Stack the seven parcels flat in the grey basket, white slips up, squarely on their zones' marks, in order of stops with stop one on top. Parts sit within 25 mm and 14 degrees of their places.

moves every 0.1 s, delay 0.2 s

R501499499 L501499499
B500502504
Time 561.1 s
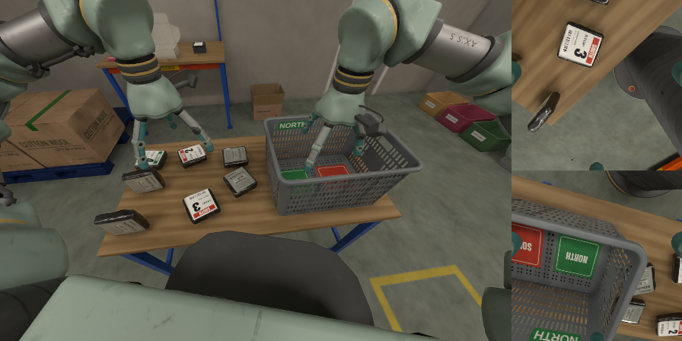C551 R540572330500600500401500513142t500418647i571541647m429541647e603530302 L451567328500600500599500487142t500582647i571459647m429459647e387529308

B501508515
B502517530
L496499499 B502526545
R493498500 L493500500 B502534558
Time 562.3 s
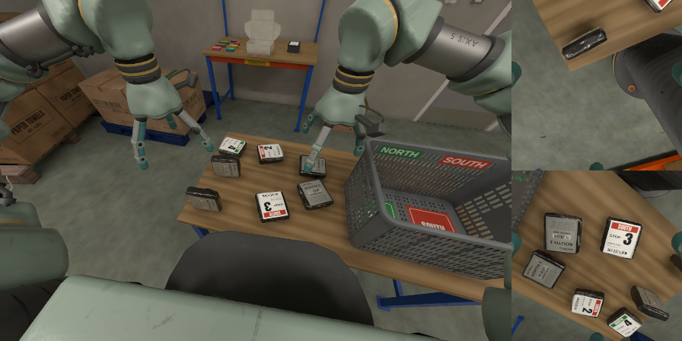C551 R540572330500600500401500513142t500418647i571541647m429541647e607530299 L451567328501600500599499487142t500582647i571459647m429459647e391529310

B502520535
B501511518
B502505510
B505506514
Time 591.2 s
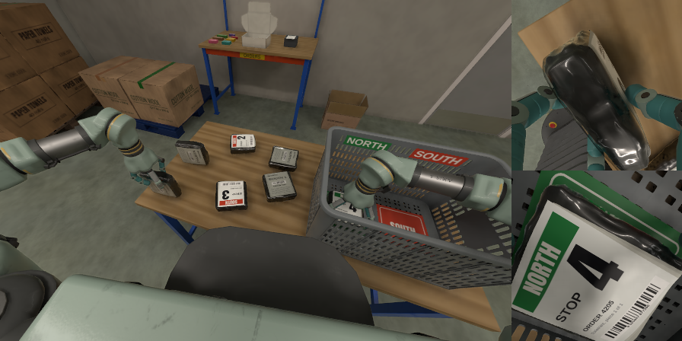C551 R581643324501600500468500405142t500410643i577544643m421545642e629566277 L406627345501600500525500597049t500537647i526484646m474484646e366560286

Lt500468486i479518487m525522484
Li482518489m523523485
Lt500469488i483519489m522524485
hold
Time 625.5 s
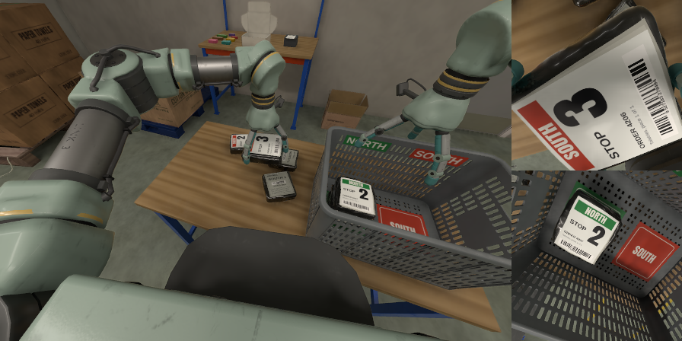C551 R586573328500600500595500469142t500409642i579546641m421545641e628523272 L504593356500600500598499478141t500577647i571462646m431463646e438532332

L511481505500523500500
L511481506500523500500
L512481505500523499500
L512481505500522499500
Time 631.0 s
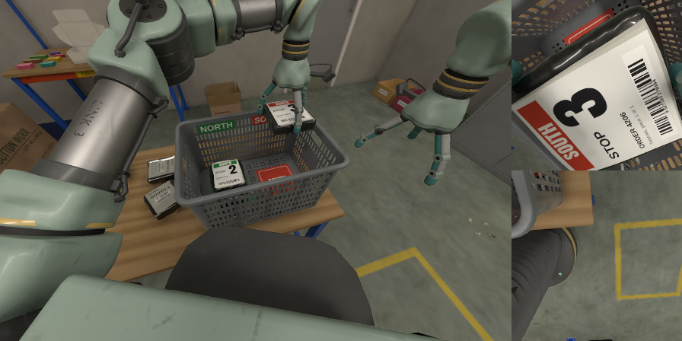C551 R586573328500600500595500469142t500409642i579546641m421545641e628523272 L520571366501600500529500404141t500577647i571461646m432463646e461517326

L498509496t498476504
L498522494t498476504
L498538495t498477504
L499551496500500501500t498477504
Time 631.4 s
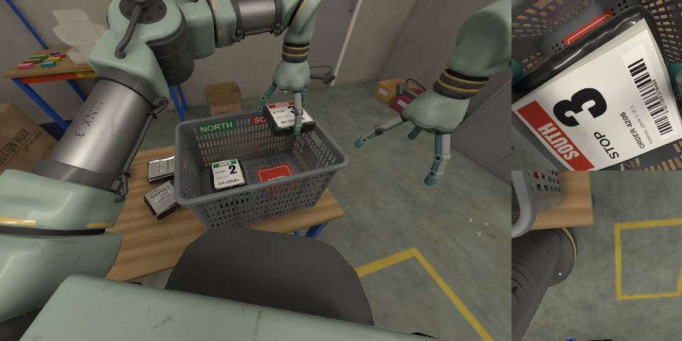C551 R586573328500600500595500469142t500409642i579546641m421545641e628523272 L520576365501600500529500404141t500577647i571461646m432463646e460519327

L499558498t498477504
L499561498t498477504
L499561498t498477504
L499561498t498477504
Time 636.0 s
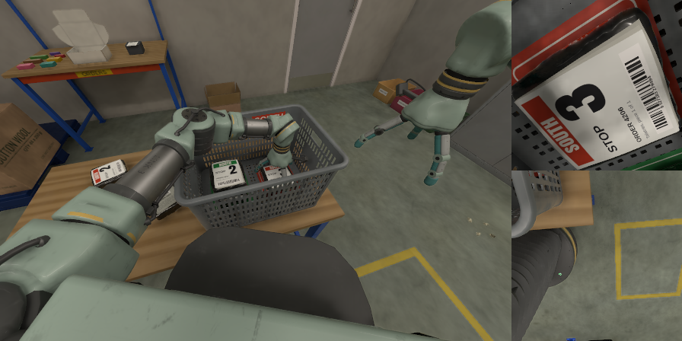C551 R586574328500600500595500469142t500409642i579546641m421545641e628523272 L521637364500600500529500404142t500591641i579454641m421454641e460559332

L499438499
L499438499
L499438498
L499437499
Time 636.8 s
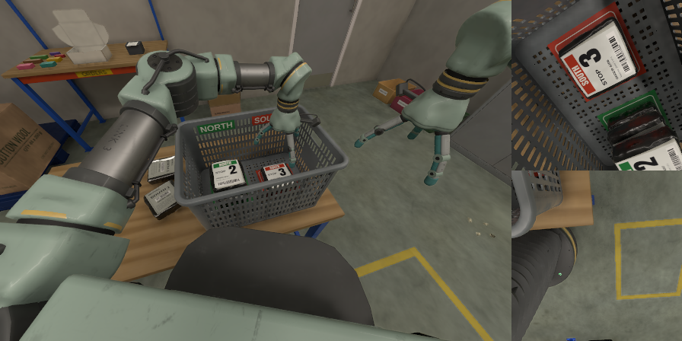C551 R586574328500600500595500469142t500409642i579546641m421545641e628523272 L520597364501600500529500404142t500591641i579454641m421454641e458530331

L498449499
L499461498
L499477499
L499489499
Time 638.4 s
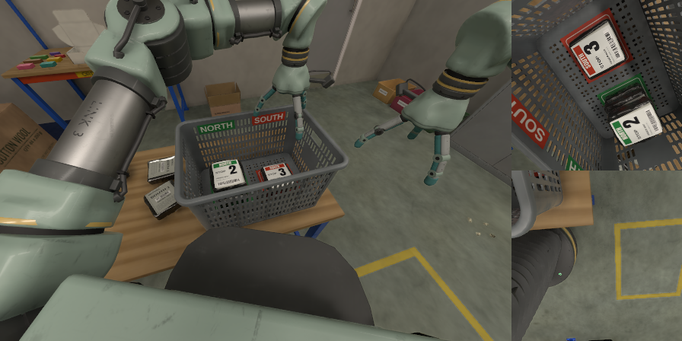C551 R586573328500600500595500469142t500409642i579546641m421545641e628523272 L520573364500600500529500404142t500591641i579454641m421454641e460518326

B495518542
B493525557
B491530568
B490532574
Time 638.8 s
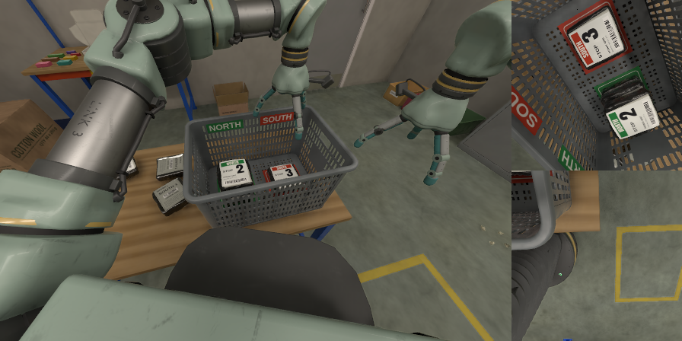C551 R585574328500600500595500469142t500409642i579546641m421545641e623523276 L519574364500600500529500404142t500591641i579454641m421454641e454517325

B490533576
B490531573
B491528566
B493522553
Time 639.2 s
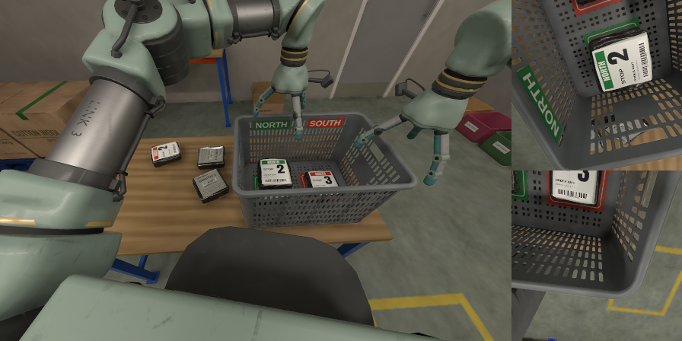C551 R586573328500600499595499469142t500409642i579546641m421545641e628523272 L520573364501600500529500404142t500591641i579454641m421454641e460517326

B496516539
B498509521
B499505512
B500507516
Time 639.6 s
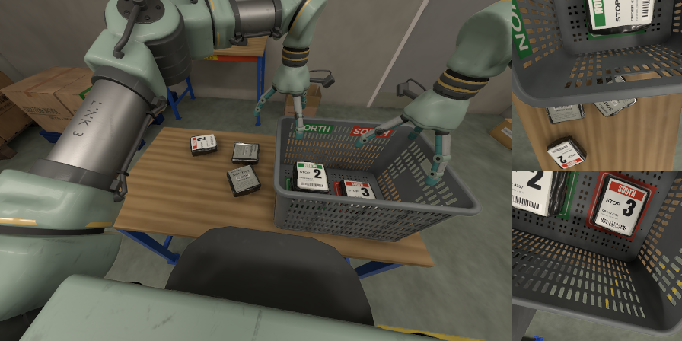C551 R586573328501600499595499469142t500409642i579546641m421545641e629523273 L521573364501600500529500404142t500591641i579454641m421454641e461518326

B501515533
B501523550
B501530563
B501534572
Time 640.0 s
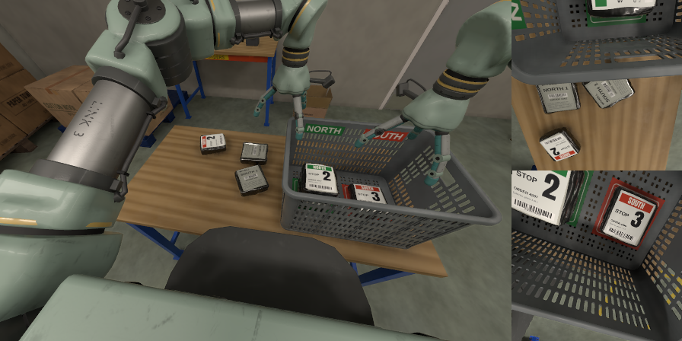C551 R585574328499600500595501469142t500409642i579546641m421545641e623523276 L520573364499600500529500404142t500591641i579454641m421454641e454518327

B501536575
B500534574
B500531568
B500526558
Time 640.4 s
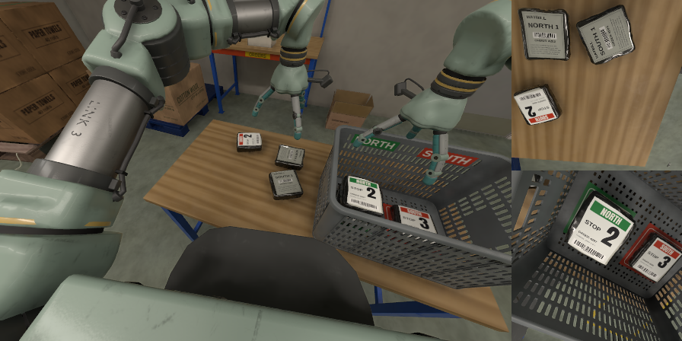C551 R586573327500600499595499469142t500409642i579546641m421545641e628523271 L520574364501600500529500404142t500591641i579454641m421454641e460517325

B501520544
B501512527
B501506513
B503505513
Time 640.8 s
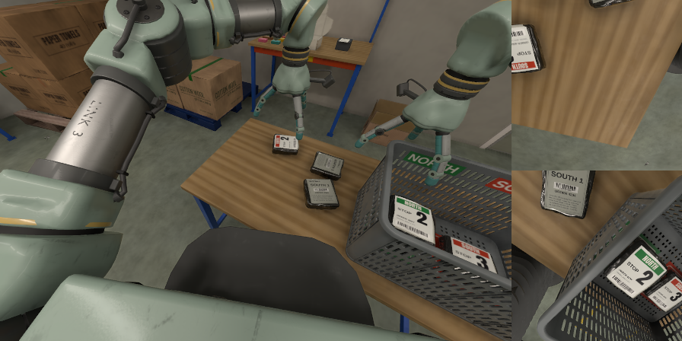C551 R586573328501600499595499469142t500409642i579546641m421545641e629523272 L521573364501600500529500404142t500591641i579454641m421454641e461518326

B507509527
B512515545
B516521560
B518526570
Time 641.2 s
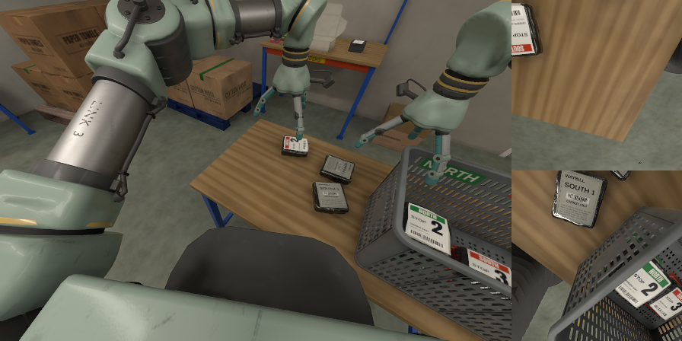C551 R585574328499600500595501469142t500409642i579546641m421545641e626523274 L520573365500600501528501404142t500591641i579454641m421454641e458518328

B519529575
B519528575
B518526571
B516522564
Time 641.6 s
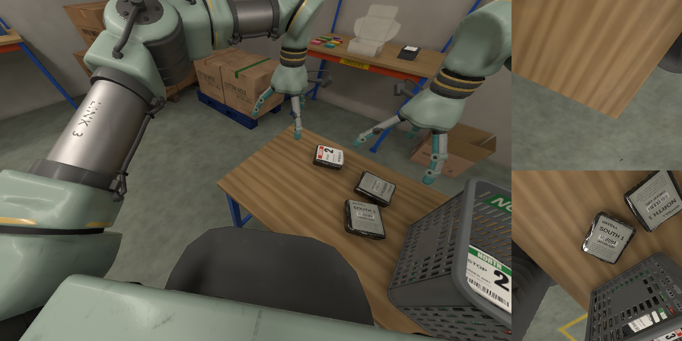C551 R585574328500600499595499469142t500409642i579546641m421545641e625523276 L520574364501600500529500404142t500591641i579454641m421454641e456518326

B513518551
B509513536
B505507518
hold
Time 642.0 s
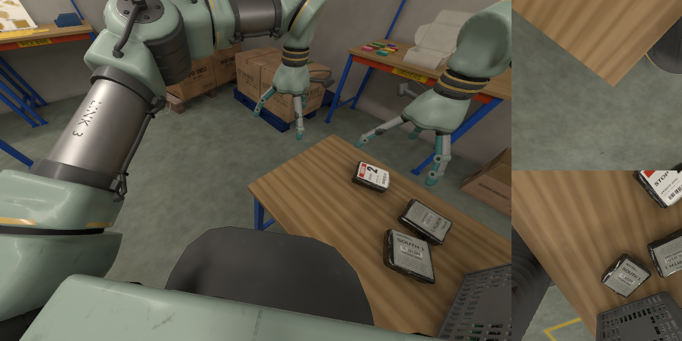C551 R586573327500600499595499469142t500409642i579546641m421545641e628523273 L521573364501600500529500404142t500591641i579454641m421454641e459517326

hold
hold
hold
hold
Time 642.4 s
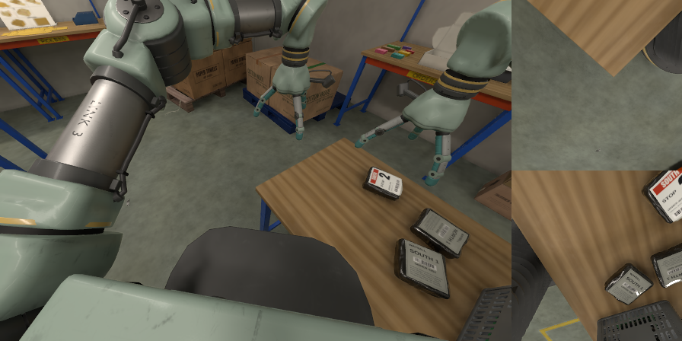C551 R586573328500600500595500469142t500409642i579546641m421545641e628523272 L520573364500600500529500404142t500591641i579454641m421454641e460517326

hold
hold
hold
hold
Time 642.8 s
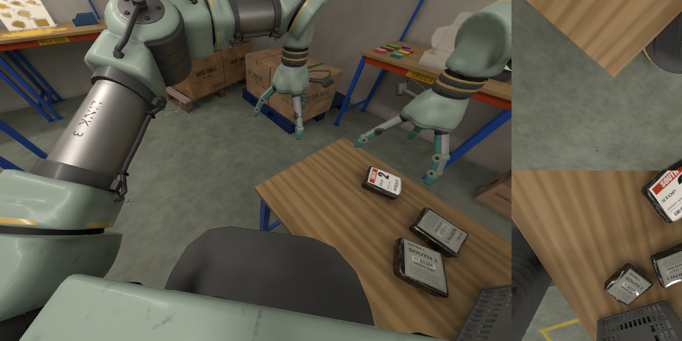C551 R586573328500600499595500469142t500409642i579546641m421545641e628523272 L520574364500600500529500404142t500591641i579454641m421454641e460518326

hold
hold
R503504502500501500500t500498498i502501498m498501498
R510511506500502500500t500493495i506503495m494504495
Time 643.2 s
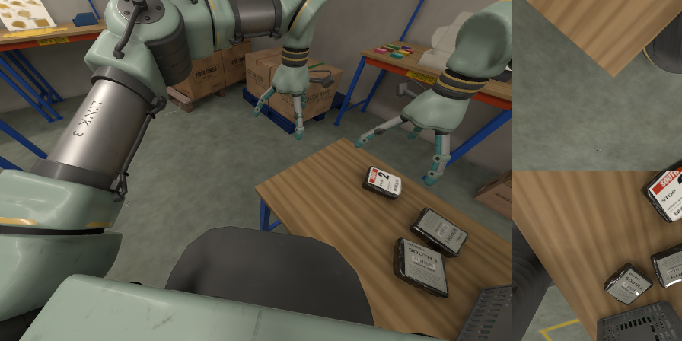C551 R586574328500600500595500469142t500409642i579546641m421545641e628523272 L520573364500600500529500404142t500591641i579454641m421454641e460518326

R521522512500504500500
R530531518500505500500m496502497
R535537521500506500500
R537540523501506500500
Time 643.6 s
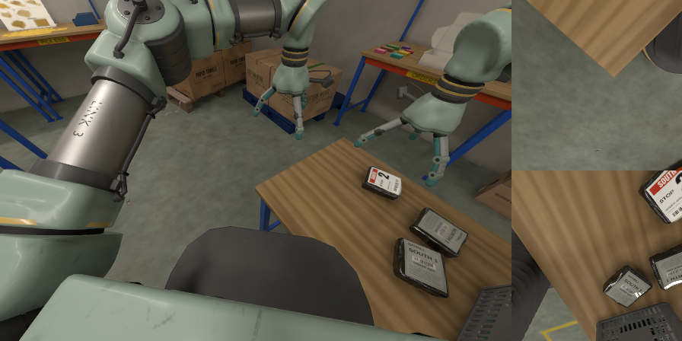C551 R592580332500600499594500466142t500403637i584549637m416549637e629527272 L520573364500600500529500404142t500591641i579454641m421454641e460518326

R538540523501506499500
R538540523501506499500
R538540523501506499500
R538541524501506500500
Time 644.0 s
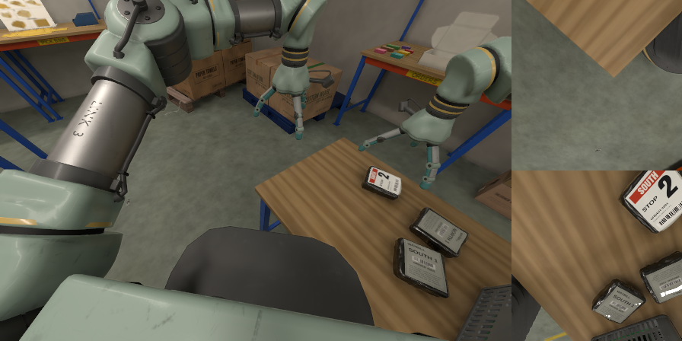C551 R604593339500600499591500459142t500402637i585549636m415549637e630535274 L520574364500600500529500404142t500591641i579454641m421454641e460518326

R538541524501506500500
R538541523500506500500
R537541522501506499500
R536542521501506499500
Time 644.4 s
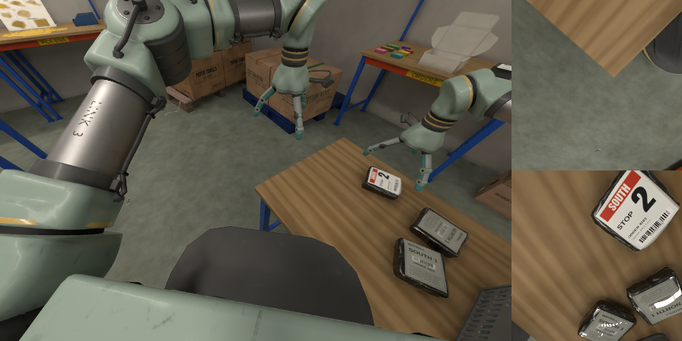C551 R619610349499600499588500452142t500402637i585549636m415549636e628543279 L520573364500600500529500404142t500591641i579454641m421454641e460518326

R530544519501506499500
R524545515
R514539509501503499500
R506529503501501499500
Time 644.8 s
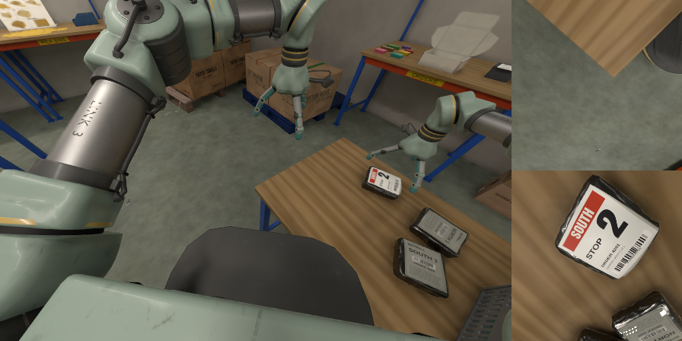C551 R630624356500600499584500446142t500402637i585549636m415549636e622553288 L520573364500600500529500404142t500591641i579454641m421454641e460518326

R500515500
hold
hold
R498498498
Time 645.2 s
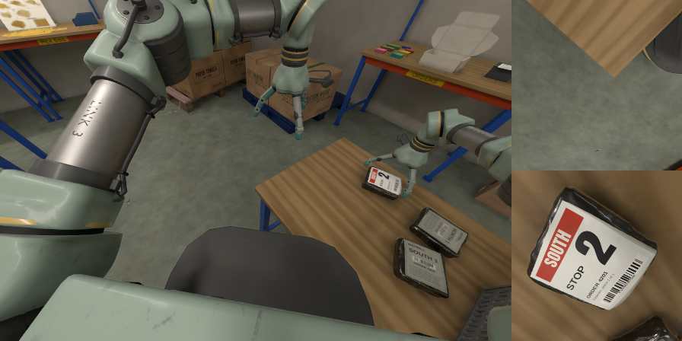C551 R633634358500600500584500445142t500402637i585549636m415549636e620558290 L520573364500600500529500404142t500591641i579454641m421454641e460517326

hold
hold
R498505499
R498512498
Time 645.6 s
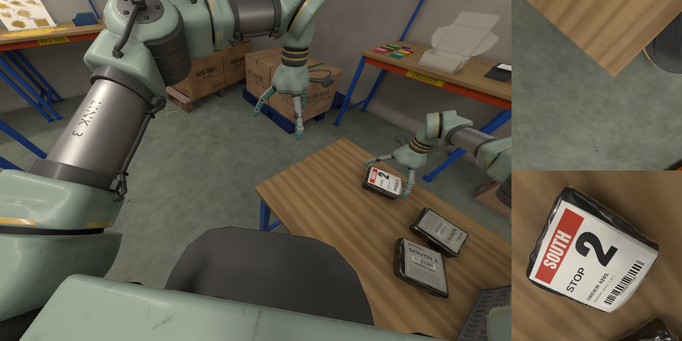C551 R633635358500600500584500445142t500402637i585549636m415549636e620558289 L520573364500600500529500404142t500591641i579454641m421454641e460518326

R497521498
R498524498t500506504i496498503m504498503
R498522498t500514509i490494508m511494508
R499516498t500513508i490494508
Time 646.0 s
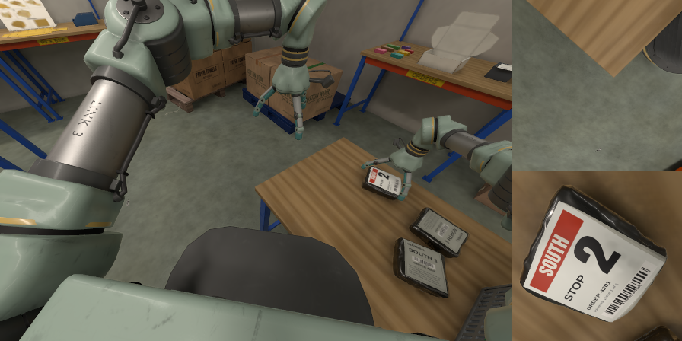C551 R632641358500600500584500445142t500403638i584548637m416548637e619562290 L520573364500600500529500404142t500591641i579454641m421454641e460518326

R499508498t500511506i490494507m510494507
Rt500508502i489494504m509495504
Rt500506501i489494502m509495502
Rt500504500i490494501m498501499
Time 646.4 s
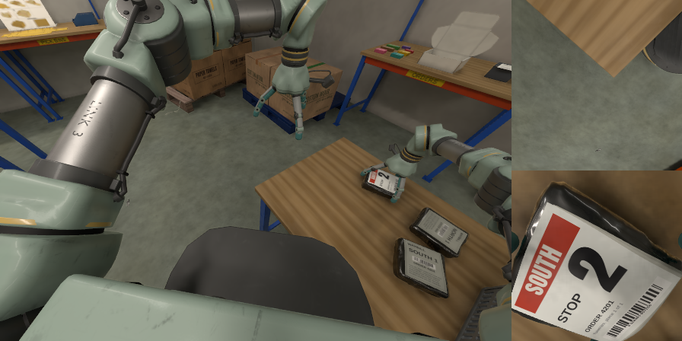C551 R633646357500600500584500445142t500420647i570540646m429541646e617565291 L520573364500600500529500404142t500591641i579454641m421454641e460518326

Rt500498499i492496503m509495503
R498497499t500510503i477487506m527486507
Rt500523505i463478505m544477505
Rt500529505i456477502m545476503
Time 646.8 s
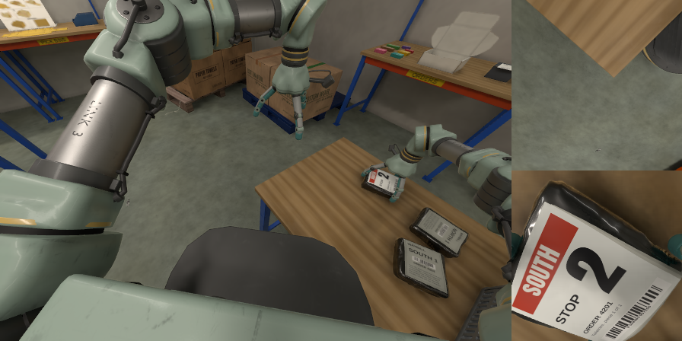C551 R633646357500600500584500445142t500420646i568538646m430538646e617565291 L520573364500600500529500404142t500591641i579454641m421454641e460517326

Ri456479502
Rm543478503
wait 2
R498497498
hold
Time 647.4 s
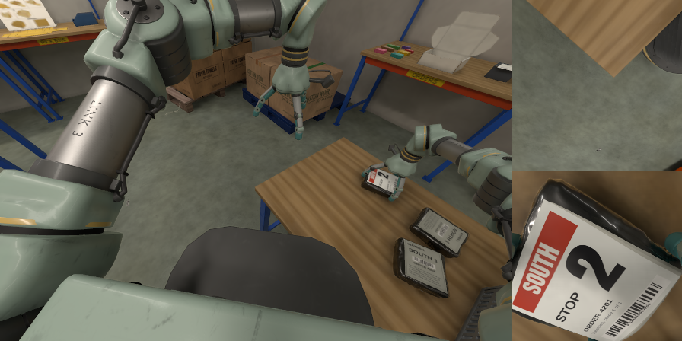C551 R632646357500600500584500445139t500421646i567536647m432538647e617565291 L520573364500600500529500404142t500591641i579454641m421454641e460518326

hold
R498497498
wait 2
R499489498 L491499497
R498479498 L481499495
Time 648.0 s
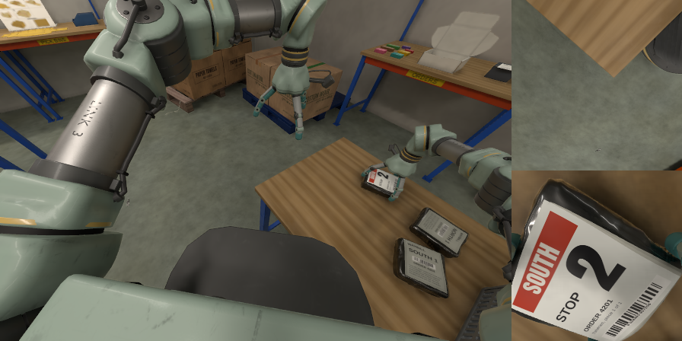C551 R632646357500600500584500445139t500421647i567536647m432538647e618565291 L520573364500600500529500404142t500591641i579454641m421454641e460517326

R493463498500503500500 L464498492
R485452497500506500500 L451498489
R475445496500511500500 L441498487
R467444494500515500500 L438499486
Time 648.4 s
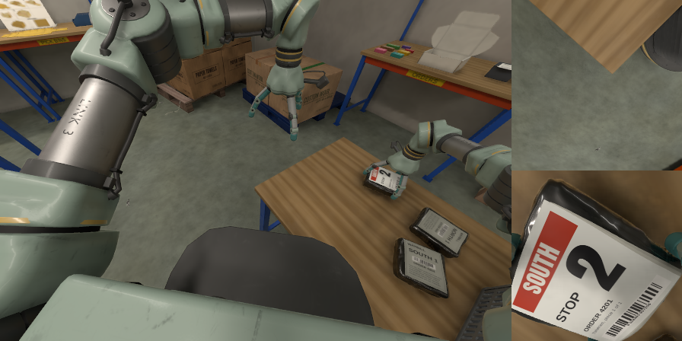C551 R630636357500600500582500443139t500421647i567536647m432538647e620558289 L510573362500600500529500404142t500591641i579454641m421454641e448516327

R462447494500517501500 L438499485
R460449494500519501500 L438499486
R459451494500519501500 L438499486
R458451494500520500500 L438499487
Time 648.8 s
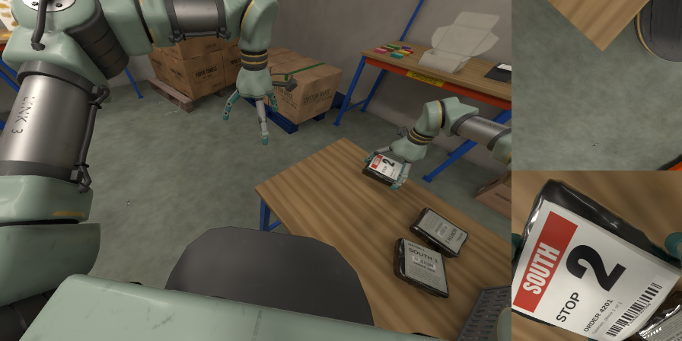C551 R619618356500600500569500428139t500422647i567537647m432538647e624548285 L489573357501600501529500404142t500591641i579454641m421454641e426515324

R457450494500519500500t500528505m542477503 L438499486
R457450494500520500500 L438499486
R458450494499519500500 L438499486
R458451494499520500500 L438498487
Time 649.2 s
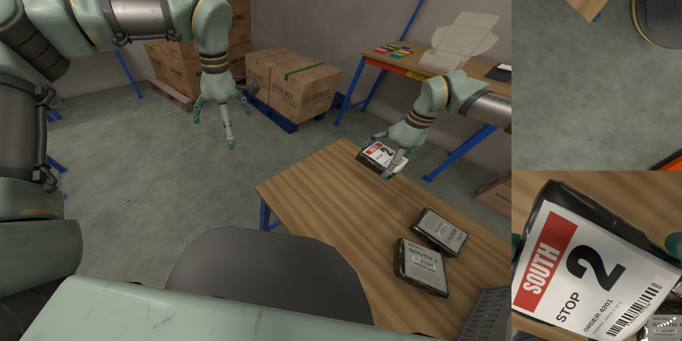C551 R604601354500600501550501414139t500422647i567537647m432538647e624539285 L468574353501600500529500404142t500591641i579454641m421454641e406516317

R458451494500519501500 L439499487
R458451494500519501500 L443499487
R460452494500519501500 L454499489
R462454494500518500500 L467499492
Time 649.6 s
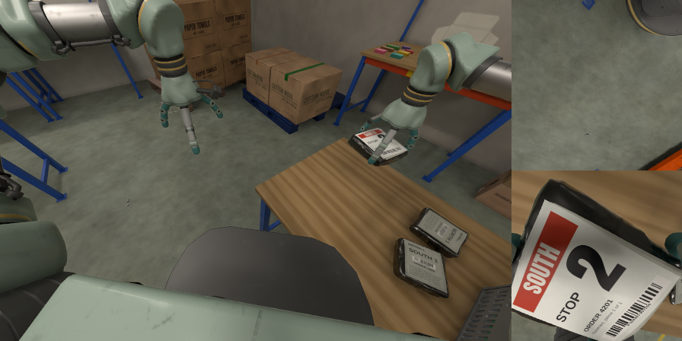C551 R592587352500600500531500405139t500422647i567537647m432538647e620530287 L449574349501600500529500404142t500591641i579454641m421454641e389518306

R469463495500515500500 L482499496
R478473496500510500500
R489486497499506500500
hold
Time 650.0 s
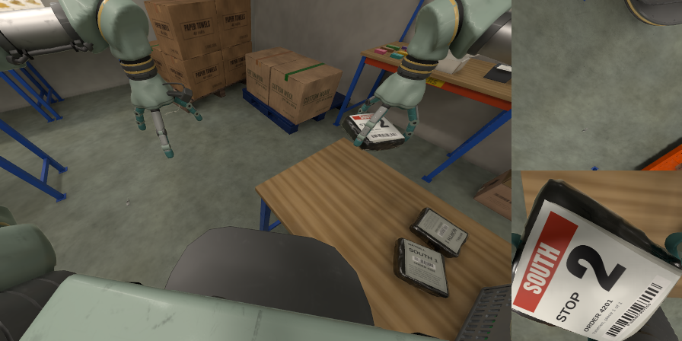C551 R580572351500600500511500401139t500422647i567537647m432538647e615523290 L438574347501600500529500404142t500591641i579454641m421454641e384519301

hold
hold
hold
R500498499
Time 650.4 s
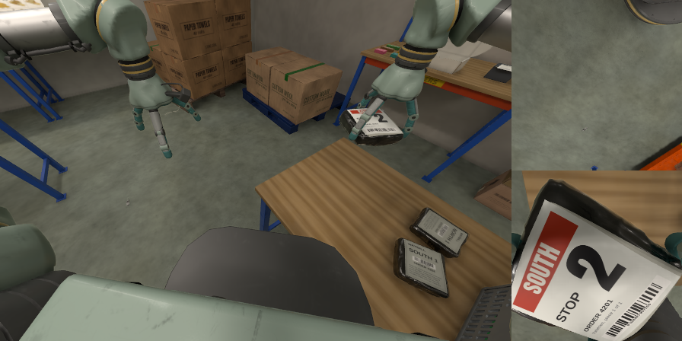C551 R578570350500600500507500400139t500422647i567537647m432538647e614522290 L438574347501600500529500404142t500591641i579454641m421454641e384519301

hold
L501498499
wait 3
B500500499
B498498491
B494494475
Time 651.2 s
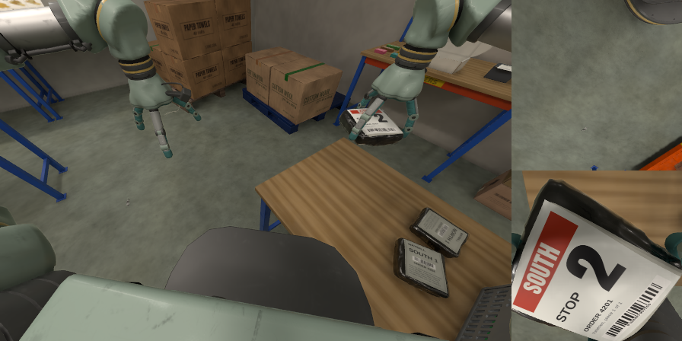C551 R578570350500600500507500400139t500422647i567537647m432538647e614522290 L438573347500600500529500404142t500591641i579454641m421454641e384519301

L502498498 B488489456
R504498496501500501500 B484486441
B482483432
B481483429
